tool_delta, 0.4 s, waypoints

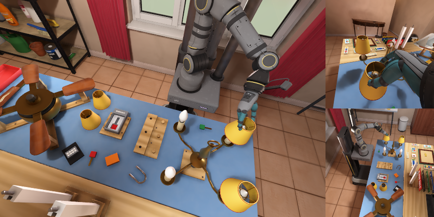R 335 465 254, 29 83 -48, -86 0 -51, 38, tips 12 5 105, 13 73 105, 5 38 53. Base. Camera 1511, 5 83 55, 100 -6 0

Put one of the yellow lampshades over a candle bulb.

R493500511500500500485t501511500i501488500m500500500 B500500500
